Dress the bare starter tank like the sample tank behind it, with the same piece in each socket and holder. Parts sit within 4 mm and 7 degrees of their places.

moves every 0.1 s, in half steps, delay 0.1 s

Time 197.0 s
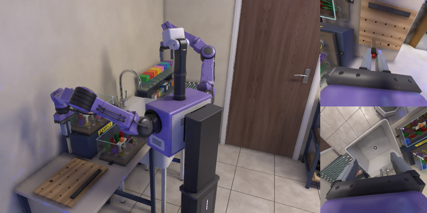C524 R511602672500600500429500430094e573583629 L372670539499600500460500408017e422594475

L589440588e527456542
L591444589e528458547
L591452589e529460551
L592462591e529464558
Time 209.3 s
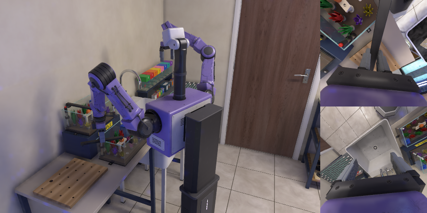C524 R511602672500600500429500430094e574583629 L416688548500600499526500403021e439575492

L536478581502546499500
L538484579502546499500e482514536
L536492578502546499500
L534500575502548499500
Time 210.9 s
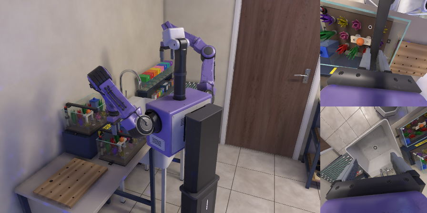C524 R511602672500600500429500430094e574583629 L429695577500600500460500408021e430584514

L499508498501498502500
L499512498
L500512500
L500512500
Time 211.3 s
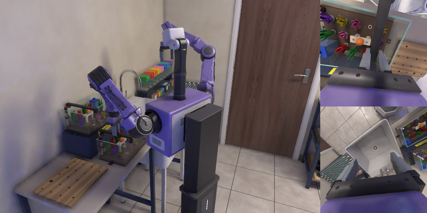C524 R511602672500600500429500430094e574583629 L429697576500600500461500408021e430585515

L500512500
L500514500
L500514500
hold
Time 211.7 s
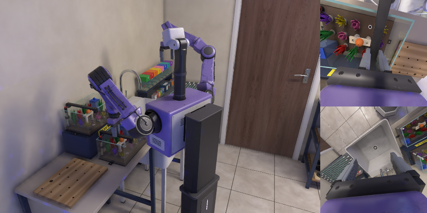C524 R511602672500600500429500430094e574583629 L429699577500600500461500408021e430585516

hold
hold
L500500500500500500510
L500500500500500500507
hold
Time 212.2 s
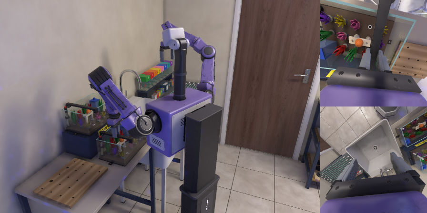C524 R511602672500600500429500430094e574583629 L429699577500600500461500408031e430586517

hold
L500496500
L502476499
L506450498500498500508
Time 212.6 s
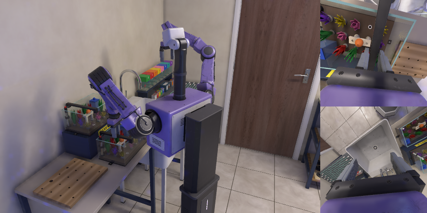C524 R511602672500600500429500430094e574583629 L429699577500600500461500408028e430586517

L521422491e521468451
L539404483500500500516e530460440
L561402474e540458434
L571412468e546460438
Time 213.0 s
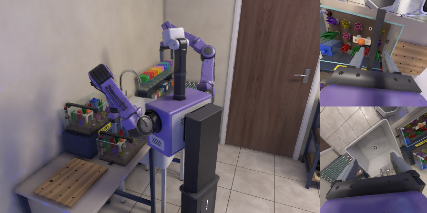C524 R511602672500600500429500430094e574583629 L434684574500600501461500408053e435579507

L570442470
L559470475
L538490484
hold
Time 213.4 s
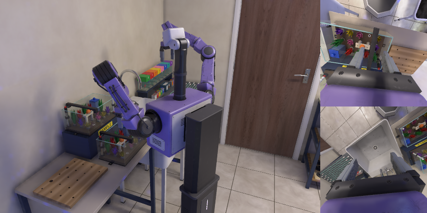C524 R511602672500600500429500430094e573583629 L444677570499600501461500408053e441574501

hold
hold
hold
hold
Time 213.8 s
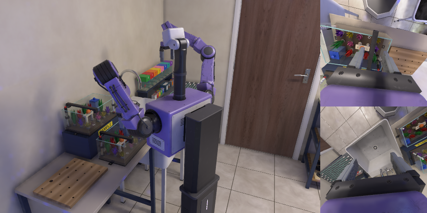C524 R511602672500600500429500430094e573583629 L445677570500600500461500408053e441574501

hold
hold
hold
hold
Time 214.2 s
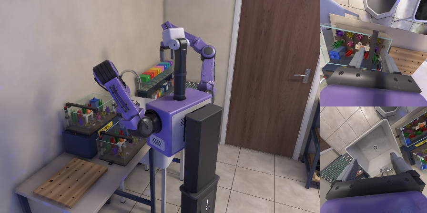C524 R511602672500600500429500430094e574583629 L445677570500600500461500408053e441574501

hold
hold
hold
hold
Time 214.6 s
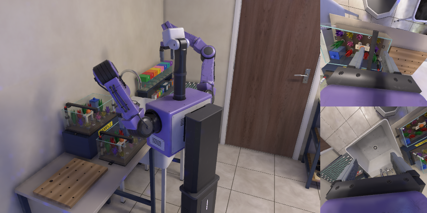C524 R511602672500600500429500430094e574583629 L445677570500600500461500408053e441574501

done
